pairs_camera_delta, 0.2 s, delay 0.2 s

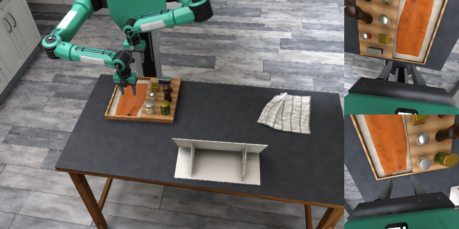R -224 -112 1741, 6 68 73, 99 7 -15, 52. L -191 -299 1862, 7 68 73, -99 -6 15, 52. Base. Camera 1363, -6 -67 -74

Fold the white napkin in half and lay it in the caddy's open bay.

R: position x=+3 y=+2 z=-1 rotation rx=+0.2 ry=-0.2 rz=+0.3 | L: position x=+3 y=+2 z=-1 rotation rx=+0.3 ry=-0.3 rz=+0.3 | base forward=+39 left=+38 turn_left=+3.4
